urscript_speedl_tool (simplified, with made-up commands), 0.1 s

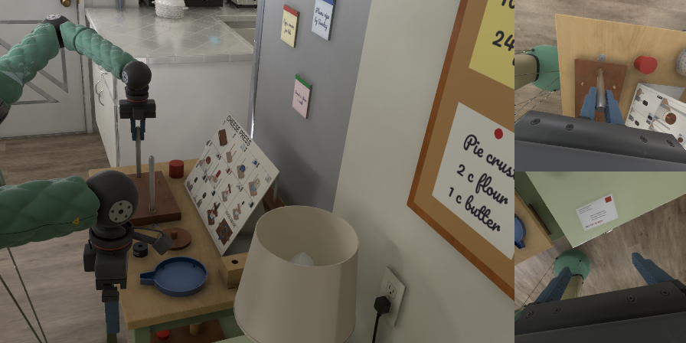R -188 665 706, 0 100 0, 17 0 -99, 110. L -322 781 1592, 0 100 0, 97 0 26, 16. Base. Camera 968, 4 48 87, 100 -9 0

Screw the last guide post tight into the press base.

right: speedl(in_tool([0.000, 0.000, 0.000, 0.00, 0.00, 0.00]), a=5)
right: rq_move(0)
left: speedl(in_tool([-0.002, -0.003, 0.000, -0.01, 0.00, 1.99]), a=5)
left: rq_move(233)
set_base([0.000, 0.000, 0.00])
